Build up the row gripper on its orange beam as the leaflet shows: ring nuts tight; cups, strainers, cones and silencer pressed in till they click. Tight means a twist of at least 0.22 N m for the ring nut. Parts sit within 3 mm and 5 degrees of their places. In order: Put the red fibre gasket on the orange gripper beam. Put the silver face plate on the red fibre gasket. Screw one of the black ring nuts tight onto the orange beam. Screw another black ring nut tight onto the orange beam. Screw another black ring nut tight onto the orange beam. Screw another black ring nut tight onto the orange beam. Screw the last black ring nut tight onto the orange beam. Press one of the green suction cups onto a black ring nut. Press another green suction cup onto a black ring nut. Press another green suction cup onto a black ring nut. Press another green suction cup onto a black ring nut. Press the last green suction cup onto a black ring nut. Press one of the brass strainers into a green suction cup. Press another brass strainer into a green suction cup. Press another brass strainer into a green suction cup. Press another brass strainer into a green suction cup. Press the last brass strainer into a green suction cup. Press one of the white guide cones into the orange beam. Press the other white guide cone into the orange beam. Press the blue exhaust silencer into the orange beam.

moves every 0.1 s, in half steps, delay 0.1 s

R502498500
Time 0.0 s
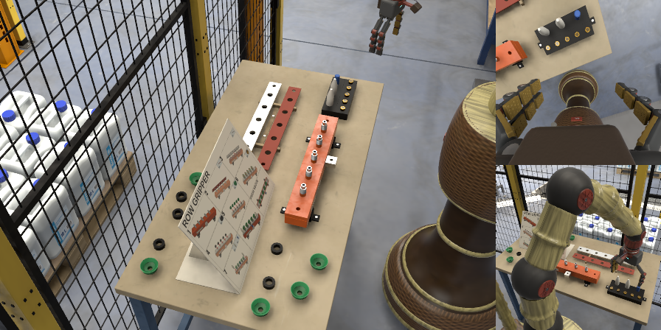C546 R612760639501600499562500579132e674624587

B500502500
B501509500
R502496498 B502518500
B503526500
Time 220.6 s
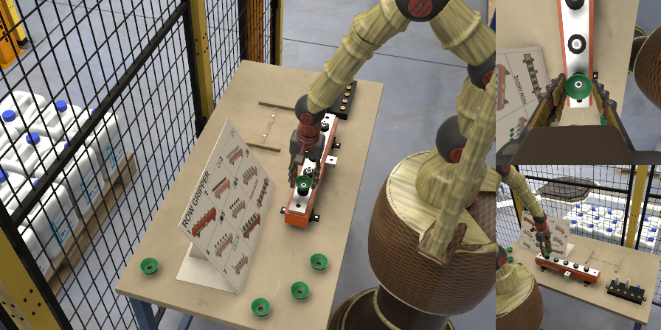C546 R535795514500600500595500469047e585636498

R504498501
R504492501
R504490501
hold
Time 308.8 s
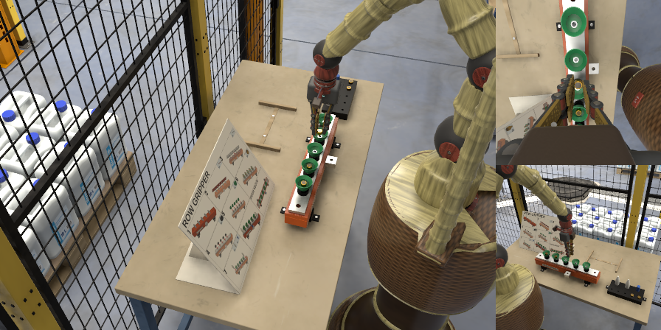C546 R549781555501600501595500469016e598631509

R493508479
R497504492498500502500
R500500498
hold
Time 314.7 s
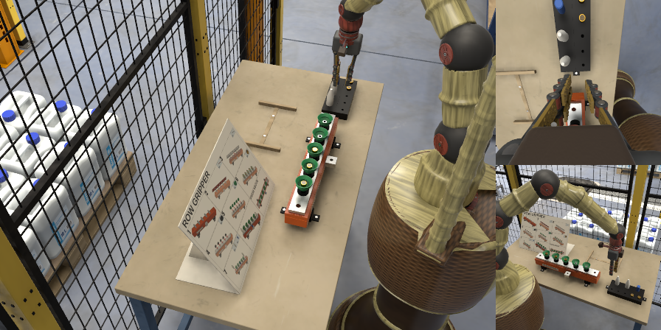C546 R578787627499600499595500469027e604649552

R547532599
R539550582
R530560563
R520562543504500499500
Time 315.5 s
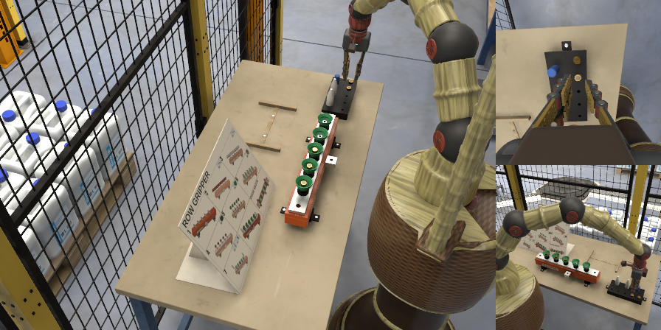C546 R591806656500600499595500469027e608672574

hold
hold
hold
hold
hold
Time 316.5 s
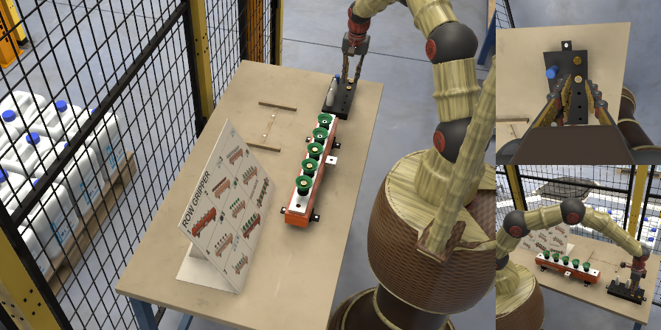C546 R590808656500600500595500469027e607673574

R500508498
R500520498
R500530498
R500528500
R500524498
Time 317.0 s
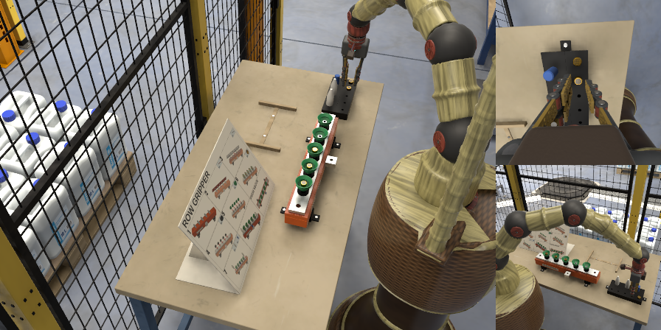C546 R590812656500600500595500469027e607676576

R501516496
R501506496
hold
hold
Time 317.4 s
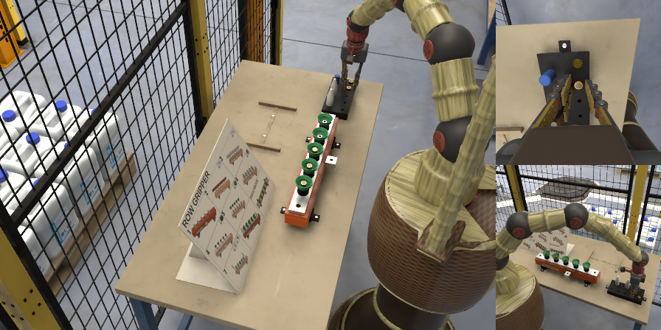C546 R590817656500600500595500469027e607678577

R500496498500500500481
hold
hold
hold
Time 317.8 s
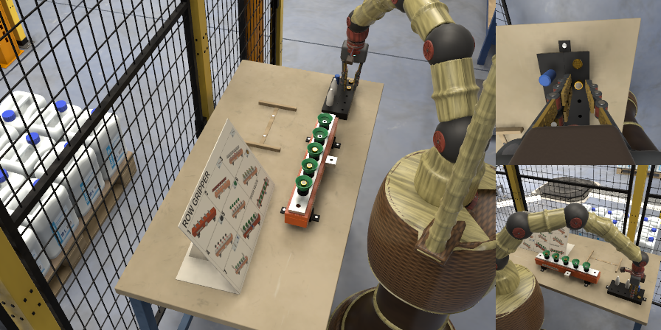C546 R590817656500600500595500469026e607679577

R501496496
hold
hold
hold
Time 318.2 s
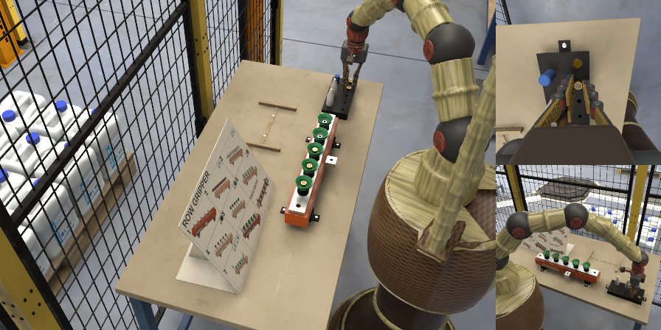C546 R590817656500600500595500469016e607679577

hold
hold
R500484498
R501470496
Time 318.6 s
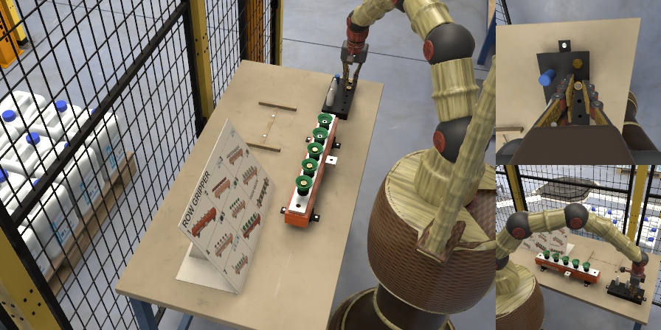C546 R590817656500600500595500469016e607679577

R501450496
R499434494
R494418485
R488410470
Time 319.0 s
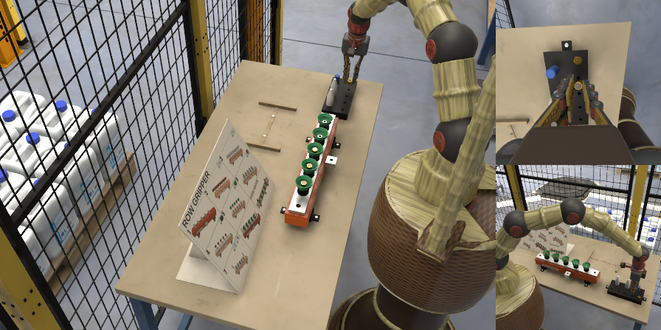C546 R590807656500600501595500469016e607673574

R481418451
R473432432
R465450416
R462462410
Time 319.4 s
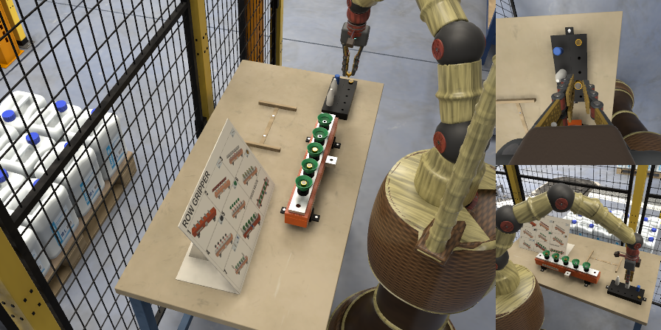C546 R586791645500600501595500469016e607659564

R459474403
R460480399
R455482389
R450480380
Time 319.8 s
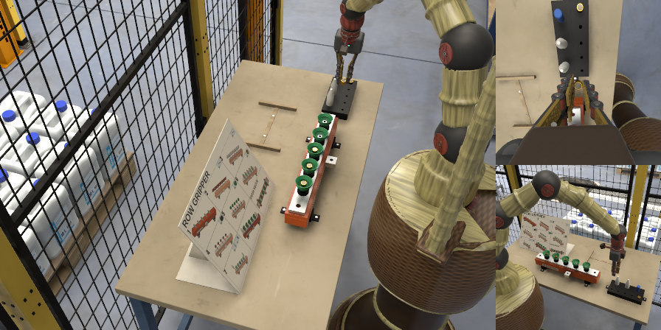C546 R577786625500600501595500469016e604648551

R447480373
R447480371
R447482371
R447484373
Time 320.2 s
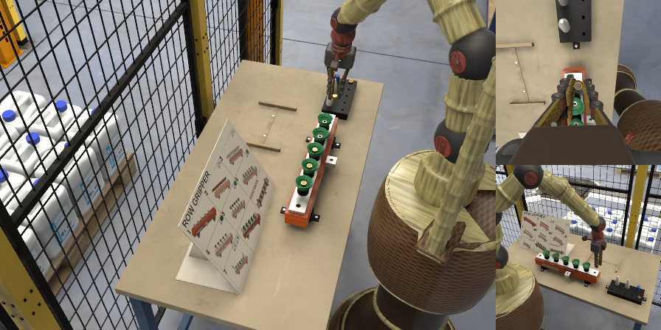C546 R566783599500600501595500469016e601639534

R450490380
R456496393
R464502414
R473506434
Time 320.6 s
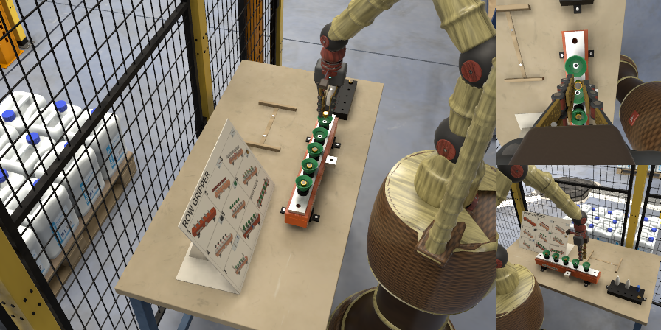C546 R556781575501600501595500469016e599634520

R482508455
R489508474
R497504490
hold
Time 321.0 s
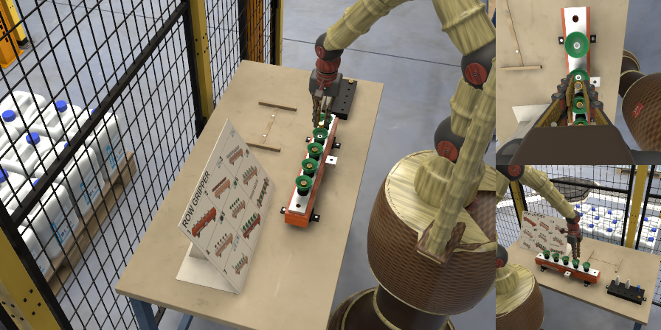C546 R552783567501600500595500469016e597633516

hold
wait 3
R502498500
hold
R504498501
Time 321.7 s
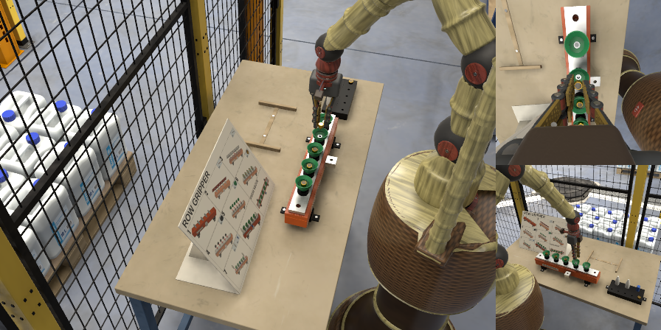C546 R553783567500600500595500469016e597633516

hold
hold
hold
R502512500
R500524500
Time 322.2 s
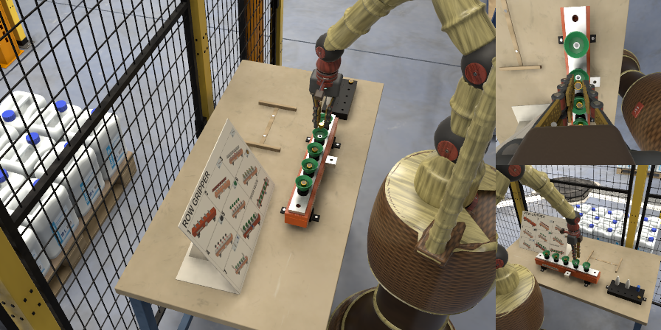C546 R553784567500600500595500469016e597633516

R500530500
R502524498
R504520499
R502512498
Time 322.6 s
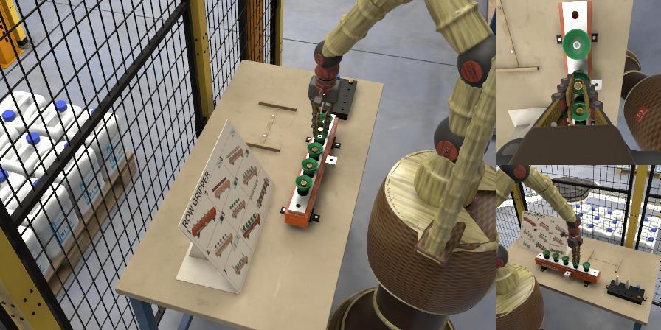C546 R553790567501600500595499469016e595636519

R502506498
hold
R502498500
hold
R502498500500500500511
hold
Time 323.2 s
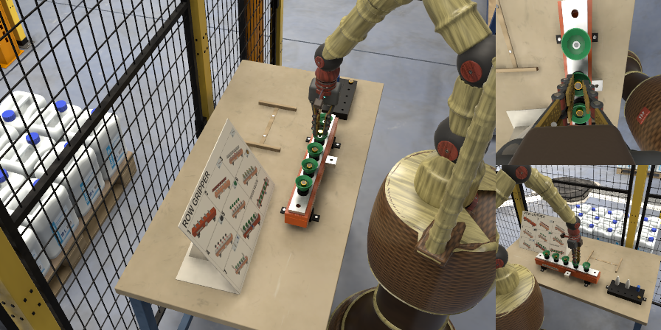C546 R553791567500600500595500469016e594637520

hold
hold
hold
hold
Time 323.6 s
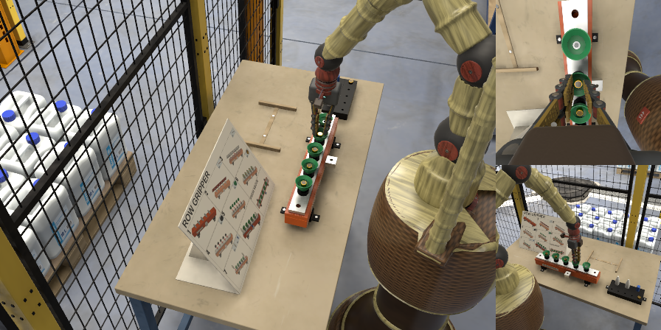C546 R553791567500600500595500469024e594637520

R500498500
R494492501
R487488504
R483492506
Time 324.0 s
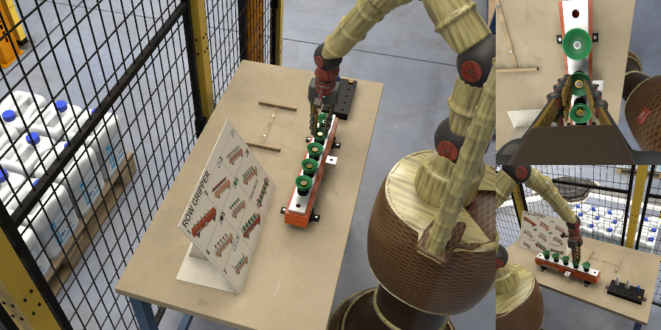C546 R552791567500600500595500469027e593637520

R481502505
R487512504
R496516501
R502518498
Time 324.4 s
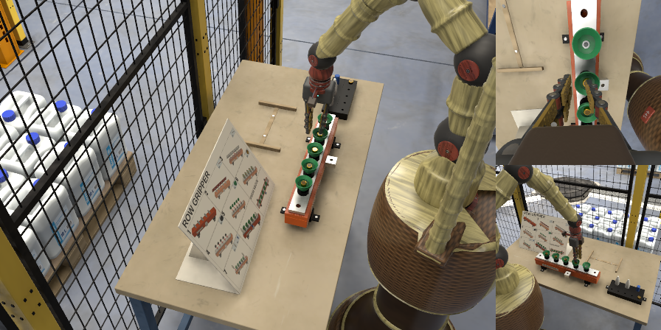C546 R548792569501600500595500469027e591638522

R504516499
R504518499
hold
hold
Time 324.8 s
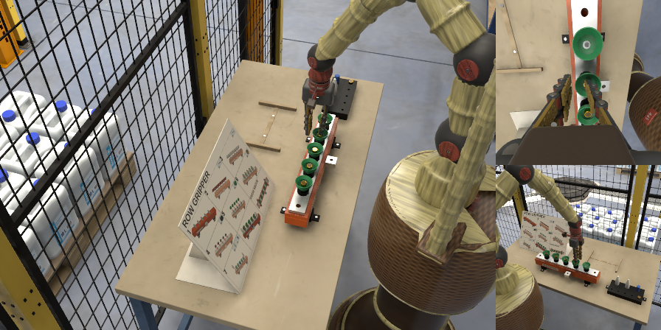C546 R548793569501600500595499469027e590639523

hold
R500500500
R504480503
R511458520
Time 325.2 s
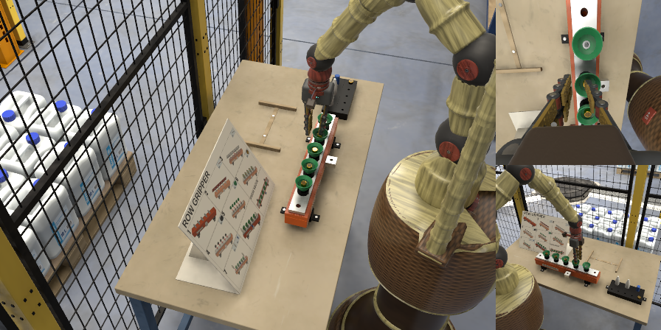C546 R548793569502600500595498469027e590639523

R525444540
R538462562
R545486583
R545506595
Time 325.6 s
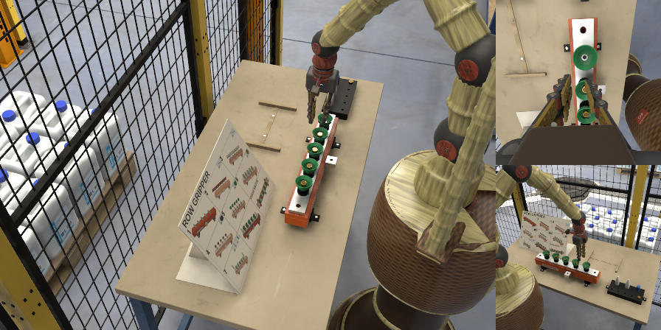C546 R552785577500600500595500469027e595636523

R545512597
R547514595
R547512594
R547512594
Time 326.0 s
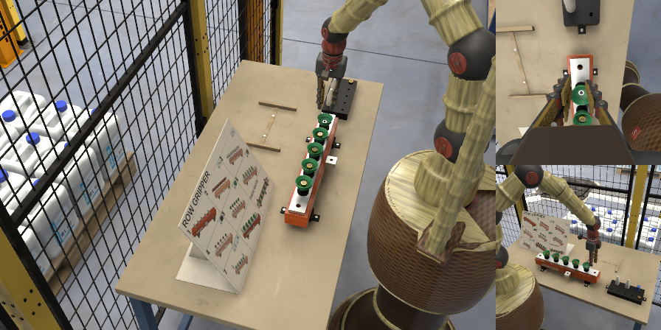C546 R561787597500600499595500469027e597641535

R547512594
R550514602
R553514610
R554516617
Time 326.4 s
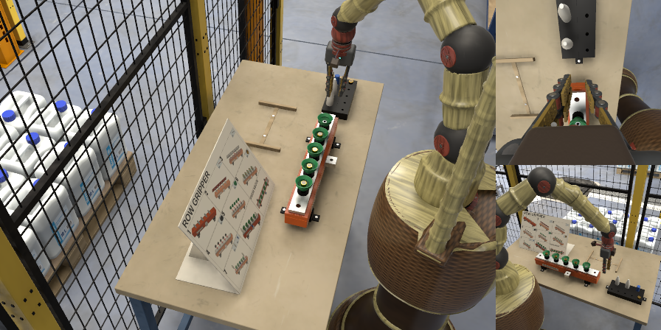C546 R571791617500600499595500469027e600648548

R556516619
R558520617
R557524615
R550532602
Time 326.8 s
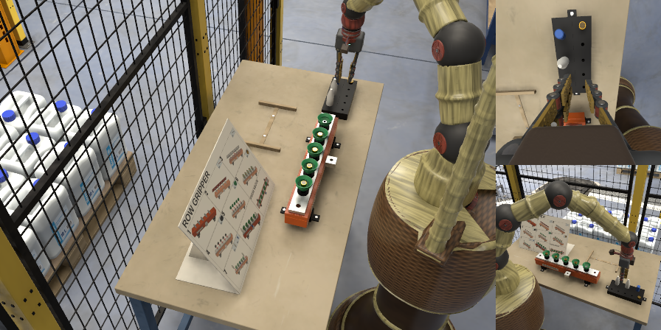C546 R581794639499600499595500469027e605659563

R540536586
R531538567
R523536550
R514530528
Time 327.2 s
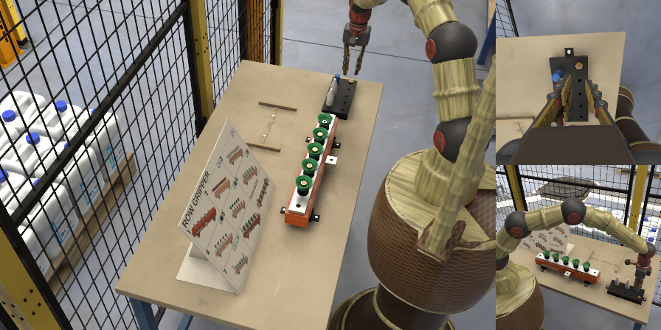C546 R592803662500600499595500469027e608674576

R506522513
hold
hold
R498496498
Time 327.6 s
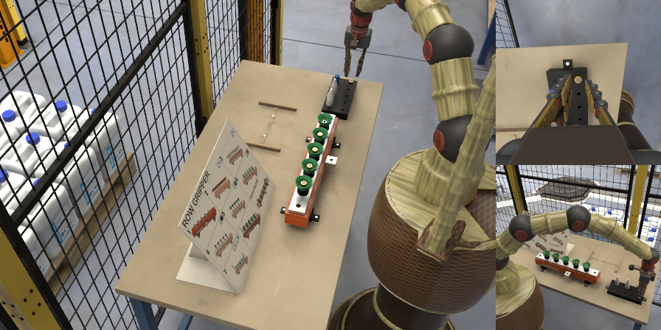C546 R594809666500600499595500469027e609680580

hold
R500500498
R500506498
R501518496
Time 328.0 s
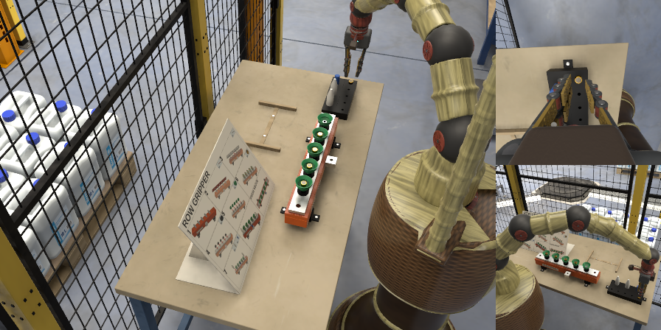C546 R594809666500600500595500469027e609680580

R499526496
R499530496
R500524498
R501518496
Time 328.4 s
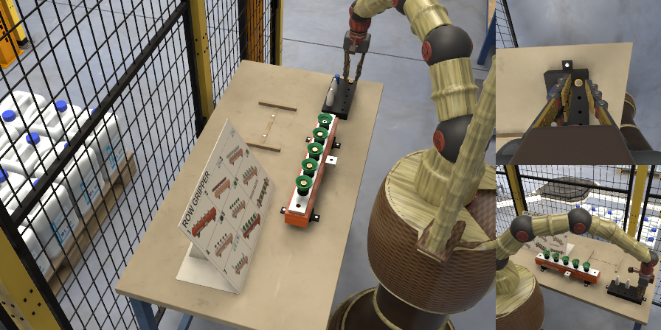C546 R594814666500600500595500469027e609683581

hold
hold
R500496498
R500498498500500500481
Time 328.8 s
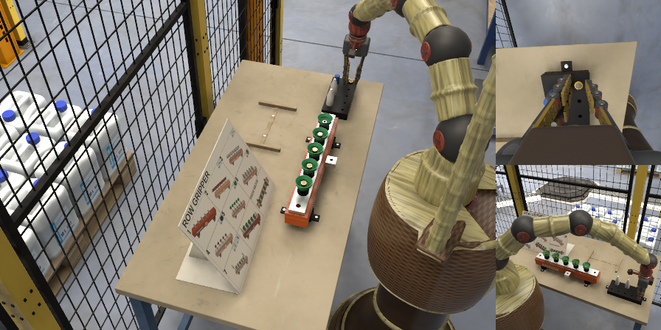C546 R594817666500600500595500469027e609685582

hold
hold
R501494496
hold
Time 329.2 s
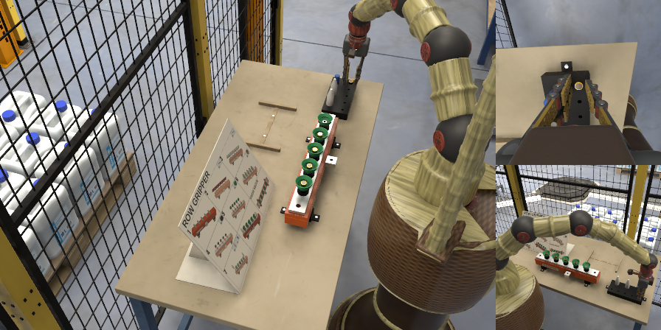C546 R593818666500600500595500469027e609685582

hold
hold
hold
hold
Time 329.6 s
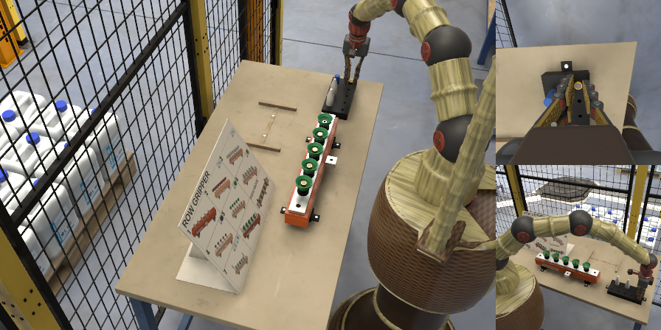C546 R594817666500600500595500469016e609685582

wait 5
R499496496
hold
hold
hold
R501484496
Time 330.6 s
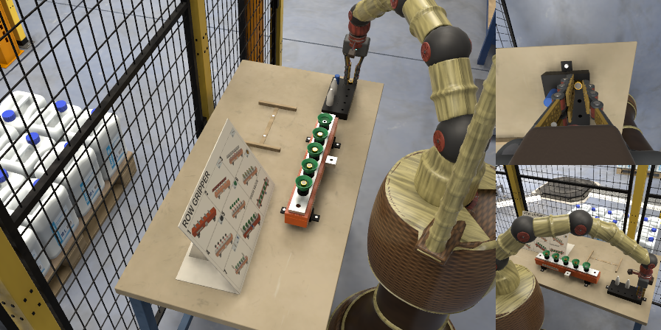C546 R593817666500600500595500469016e608685582

R499470494
R497450490
R495438481
R487434462
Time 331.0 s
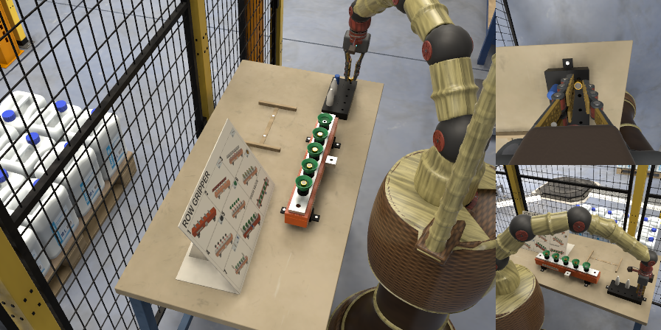C546 R593811665500600500595500469016e609681580

R476438440
R467448421
R462456412
R461464406
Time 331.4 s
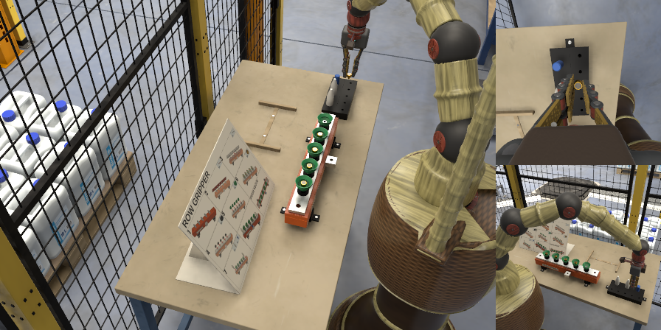C546 R588799652500600501595500469016e607667571

R459466405
R459470403
R459470401
R456466395
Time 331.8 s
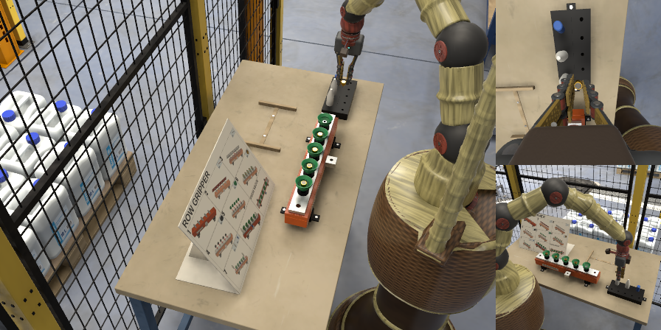C546 R579793632500600501595500469016e603655558

R451462386
R450460380
R449462378
R451472386
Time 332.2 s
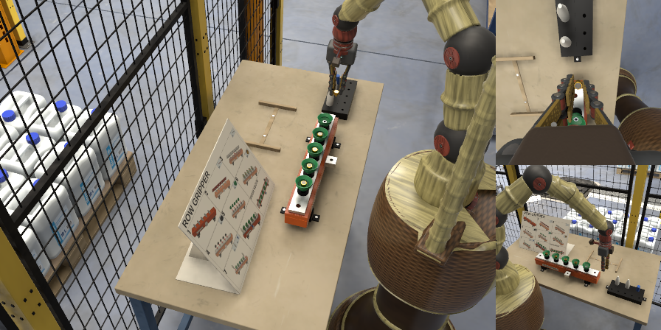C546 R569786609500600501595500469016e601644542

R456480399
R465490416
R473494436
R484500457
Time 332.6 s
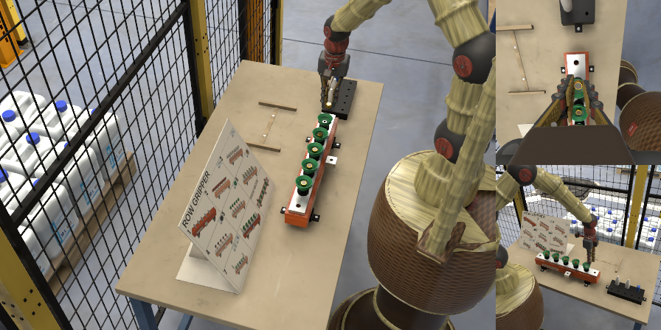C546 R561783589501600501595500469016e599637528

R489504474
hold
hold
hold
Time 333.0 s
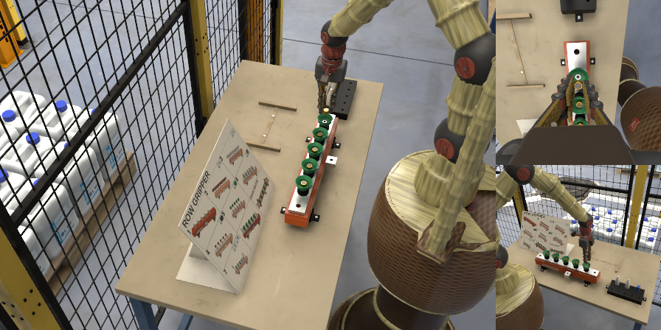C546 R558784585500600500595500469016e598636526

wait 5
R502498498
hold
hold
hold
R500510500
R500522500
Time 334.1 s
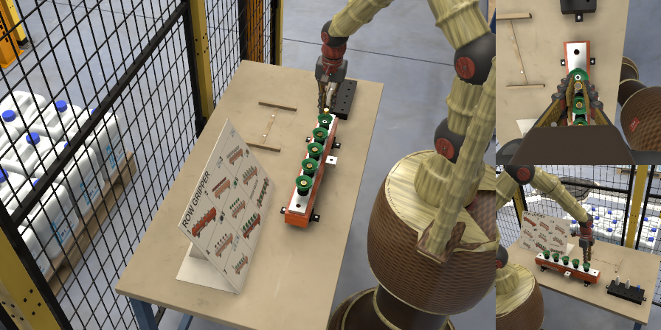C546 R559784585500600500595500469016e598636526

R500528500
R500524500
R502520498
R503514496
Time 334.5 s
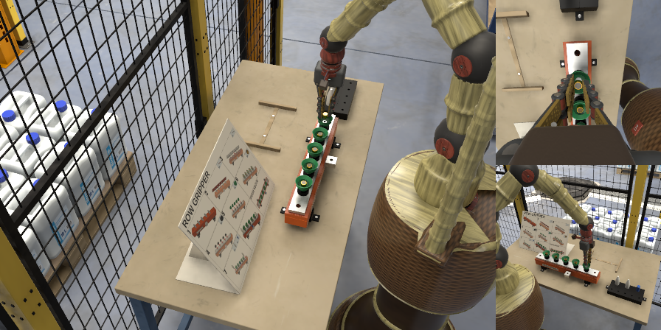C546 R558789585500600500595499469016e596639529

hold
hold
hold
hold
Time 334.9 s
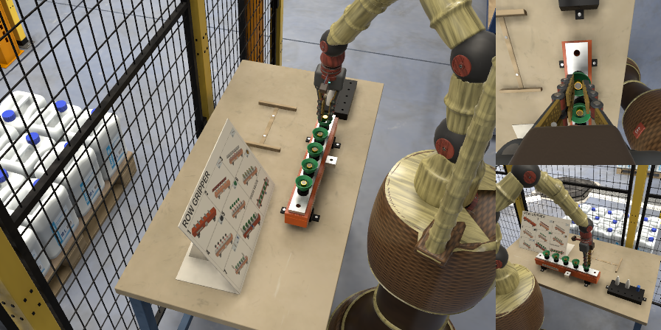C546 R558791585500600500595500469016e595640530

R502498500500500500511
hold
hold
hold
hold
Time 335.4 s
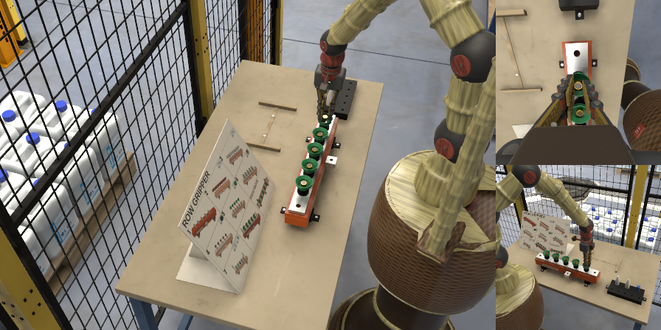C546 R558791585500600500595500469017e595640530

hold
hold
hold
R498496500
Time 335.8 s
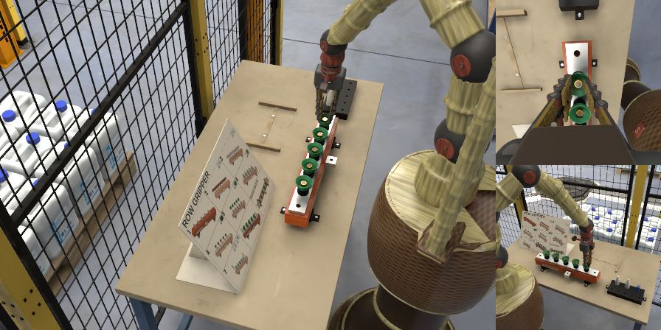C546 R558791585500600500595500469026e595640530

R490490501
R483488504
R479494505
R481506503
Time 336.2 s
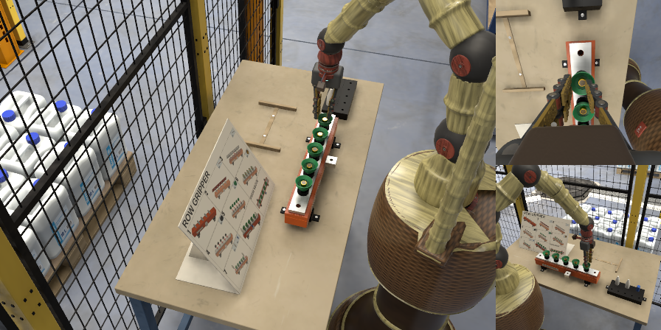C546 R556790586500600500595500469027e595640530

R492514503
R500518500
R502518498
R502518498
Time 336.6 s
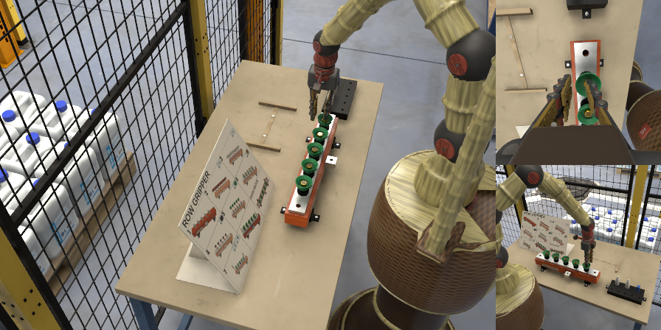C546 R554793587501600500595499469027e592642532

hold
hold
hold
R502502498
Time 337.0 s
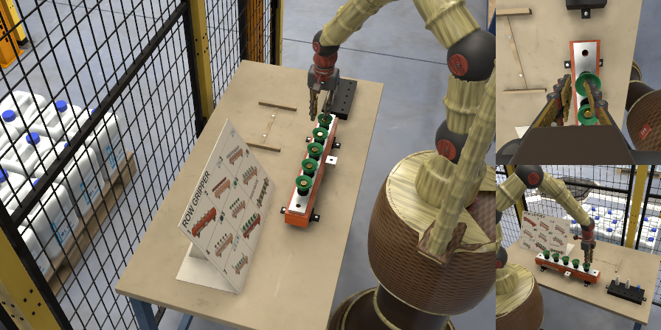C546 R554793587501600500595498468027e591643533

R504488503501500504513
R511476522
R520472545
R527486568
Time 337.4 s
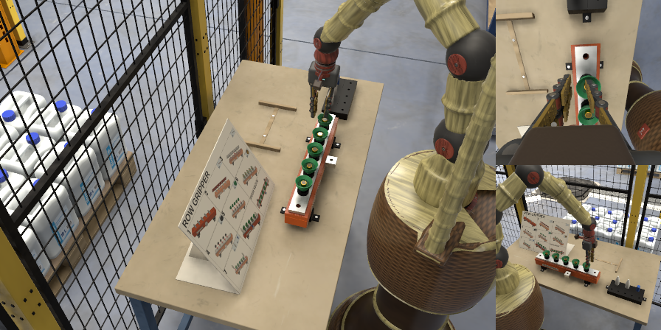C546 R555790590500600500595500468029e593642532

R531506583
R530516591
R530516591
R532514589
